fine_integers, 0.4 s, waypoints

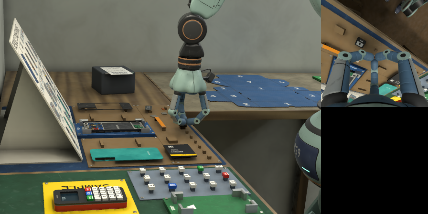R 374 -46 27, 0 0 -100, -16 99 0, 4, tips 0 -10 132, 9 5 133, -9 5 133. Base. Camera 622 1274 435, -13 -96 -26, -99 12 6
37443,-4584,2678,2488,-31304,28,432,0,-1004,13241,884,511,13296,-904,481,13287,0,0,0

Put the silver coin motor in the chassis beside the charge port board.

44335,-4359,3000,2477,-31247,-1227,60,0,-917,13157,743,427,13176,-751,408,13166,3,1,0
